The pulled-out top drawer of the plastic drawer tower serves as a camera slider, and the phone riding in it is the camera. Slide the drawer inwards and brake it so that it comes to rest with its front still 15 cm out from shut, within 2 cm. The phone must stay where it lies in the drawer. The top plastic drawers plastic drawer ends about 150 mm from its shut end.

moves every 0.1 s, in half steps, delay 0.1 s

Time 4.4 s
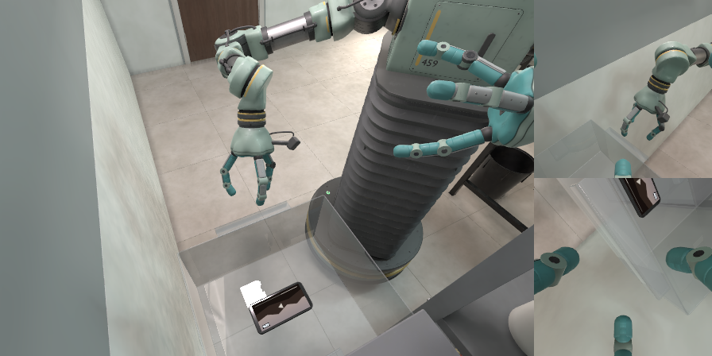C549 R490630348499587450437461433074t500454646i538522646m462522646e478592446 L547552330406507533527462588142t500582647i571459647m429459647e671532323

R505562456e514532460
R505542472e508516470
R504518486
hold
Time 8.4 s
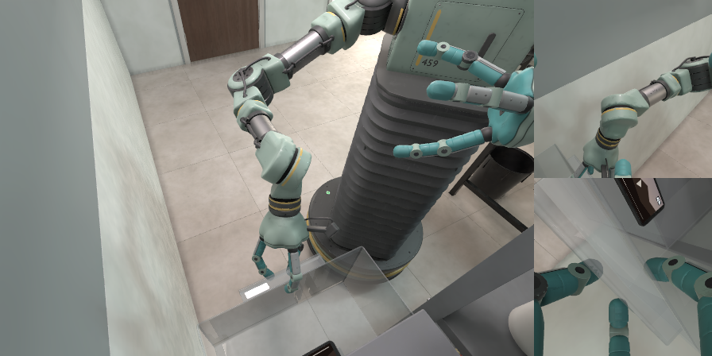C549 R505641307499586450437460433040t500471646i525514647m476509645e490593406 L547552330406507533528462588142t500582647i571459647m429459647e671532323

R503474517t500493500i507504500m492507501
R501458530t500483499i515509499m486511501
R499442542t500474498i522513498m481514501
R498428557t500482499i516510499
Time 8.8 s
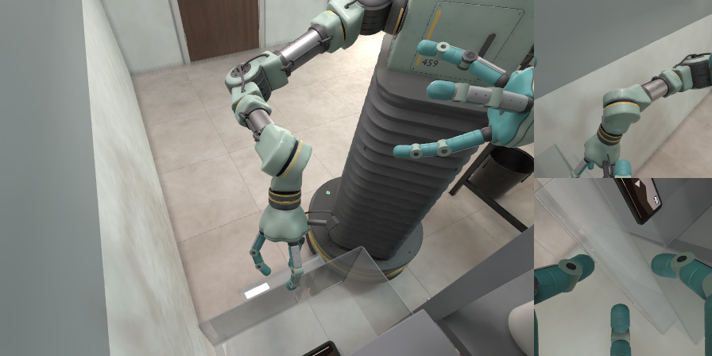C549 R505635311499586449437460433066t500457646i536521647m466518646e486590409 L547552330406507533528462588142t500582647i571459647m429459647e671532323

R497418564t500494500i507504500
R496414569t500502501i500500501
R496412569
R494412570
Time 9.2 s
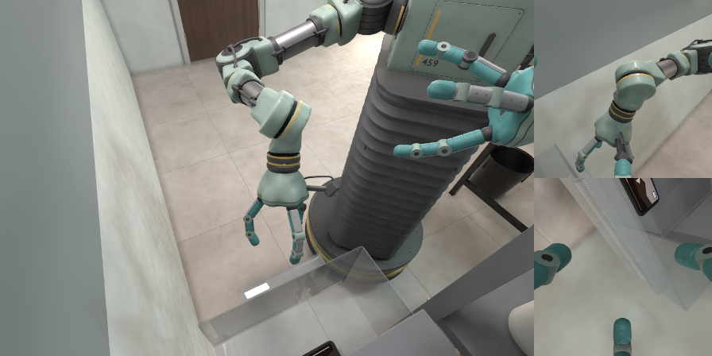C549 R504621322499586449437460433091t500446646i547527647m454526647e480581418 L547552330406507533528462588142t500582647i571459647m429459647e671532323

R495416567m500501500
R497432555
R499454538
R502476520
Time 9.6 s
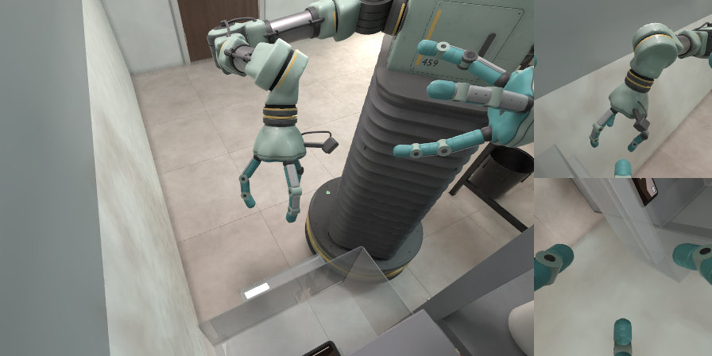C549 R503607333499586449437460433090t500447646i546527647m455526647e477574426 L547552330406507533528462588142t500582647i571459647m429459647e671532323

hold
hold
R503496501
hold
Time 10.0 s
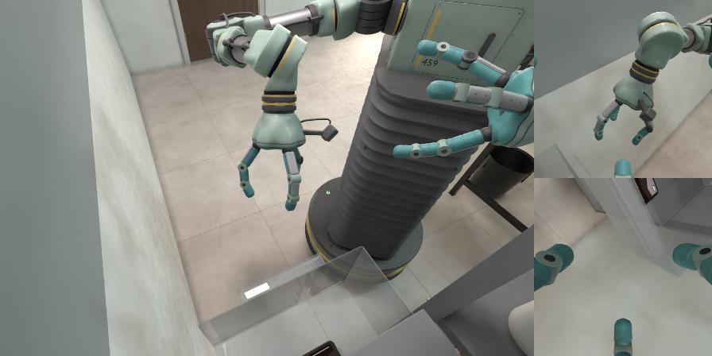C549 R503605335499586450437460433090t500447646i546527647m455526647e477573427 L547552330406507533528461588142t500582647i571459647m429459647e671532323

hold
hold
hold
hold
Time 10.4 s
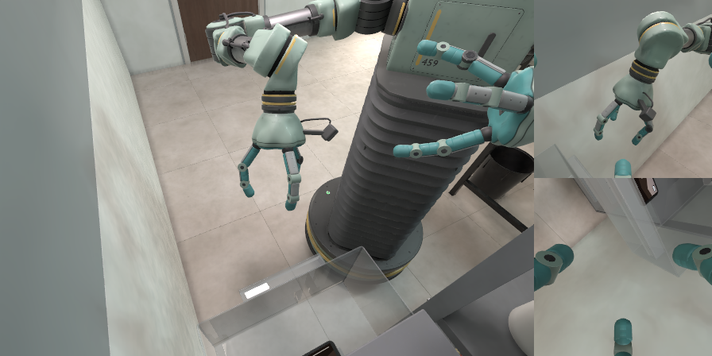C549 R503605335499586450437460433090t500447646i546527647m455526647e477573427 L547552330406507533528462588142t500582647i571459647m429459647e671532323

hold
hold
hold
hold
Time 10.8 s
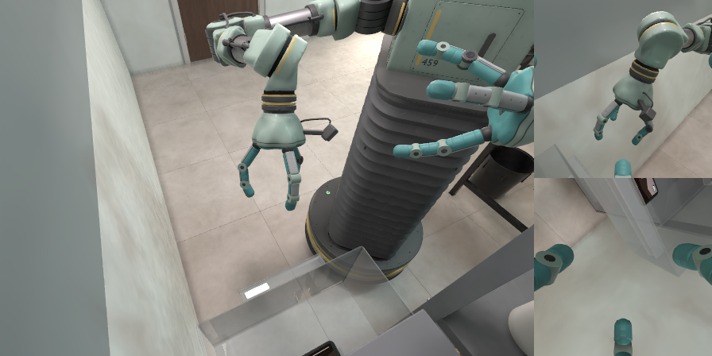C549 R503605335499586450437460433090t500447646i546527647m455526647e477573427 L547552330406507533528462588142t500582647i571459647m429459647e671532323

done
